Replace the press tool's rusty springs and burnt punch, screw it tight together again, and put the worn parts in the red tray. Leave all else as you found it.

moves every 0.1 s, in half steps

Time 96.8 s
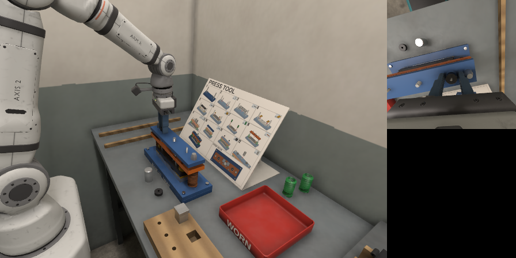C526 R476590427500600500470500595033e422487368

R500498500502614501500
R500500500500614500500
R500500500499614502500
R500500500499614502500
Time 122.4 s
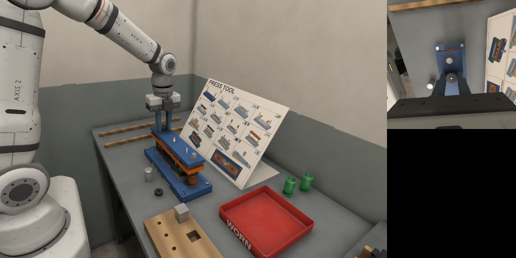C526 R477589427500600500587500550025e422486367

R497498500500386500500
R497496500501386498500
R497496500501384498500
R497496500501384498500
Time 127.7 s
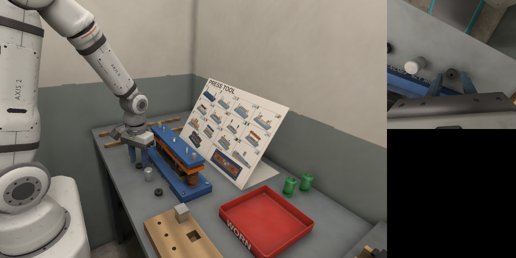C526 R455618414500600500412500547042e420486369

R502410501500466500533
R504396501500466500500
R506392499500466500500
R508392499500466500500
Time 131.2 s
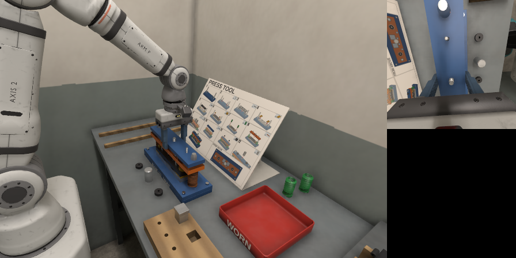C526 R487596410500600500415500447058e425486363

R498468499
R498448499
R497438500
R487442508
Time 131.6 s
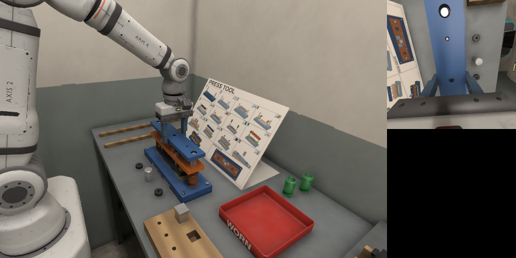C526 R487589410500600499415499448058e422485361

R475438521
R454450538
R439466552
R427484558
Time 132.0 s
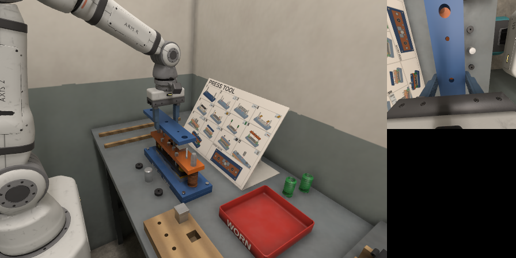C526 R478580417500600499415500448058e417484359

R427490558
R427494558
R429496559
R427498558
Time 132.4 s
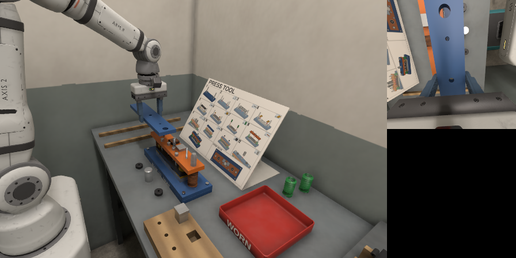C526 R463581430500600499415500448058e414484361

R427500558
R427504558502500501500
R429506559
R430512558
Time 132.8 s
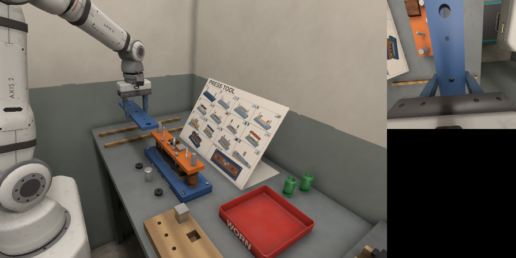C526 R448583442500600499415500448058e412485366

R431518556
R432526554
R436532552
R440544548
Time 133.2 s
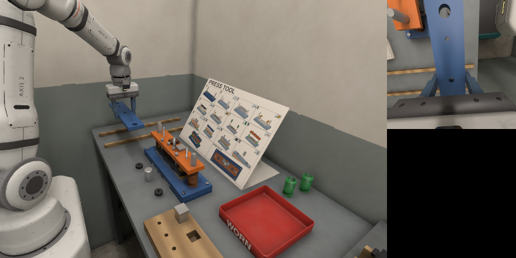C526 R434590454500600500415500448058e411487376

R446554542
R458564533
R468570526
R478570516
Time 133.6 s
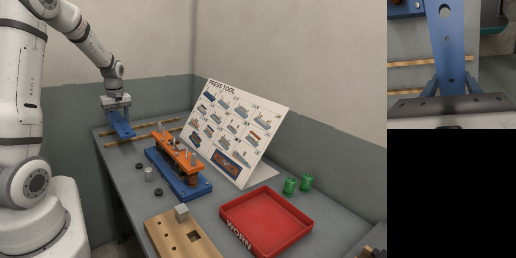C526 R425605461500600500415500448058e411492388

R488564509
R496550502
R500536500
R500522500
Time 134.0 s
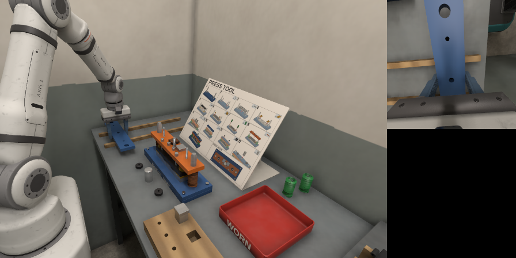C526 R423618463500600500415500448058e411496396

R500514497
R500502497
hold
hold
R500510497500500500516
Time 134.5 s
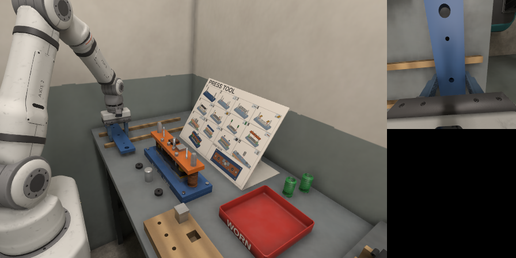C526 R423620463500600500415500448058e412497397

hold
hold
hold
R500500500
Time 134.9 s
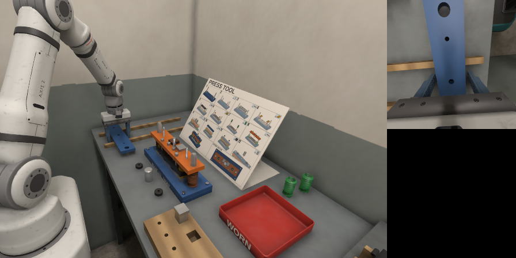C526 R423621463500600500415500448074e412497398

hold
hold
hold
R501484498
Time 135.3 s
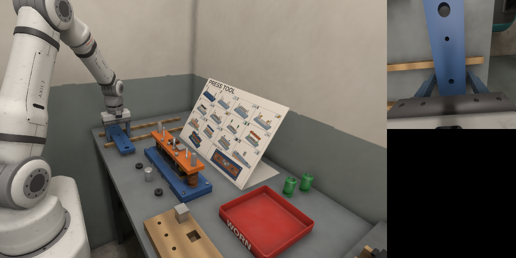C526 R423621463500600500415500448074e412497398

R501468498500502500463
R501446498500510500500
R503432500500518500500
R509422494500526500500
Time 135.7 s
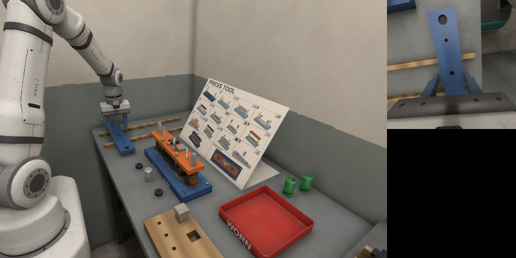C526 R423611463500600500411500454055e411494392

R517420487500532500500
R526422482500536500500
R535430476499538502500
R545440469499538502500
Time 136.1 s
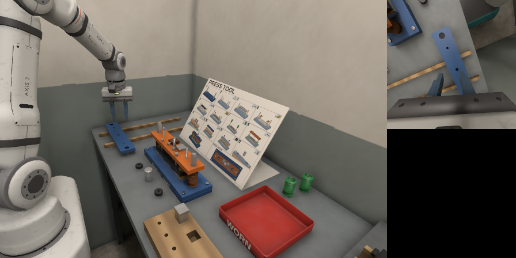C526 R430593458500600500402500481037e411489381

R555446463500536500500
R560456460500536500500
R564464458498536499500
R568474456498536499500
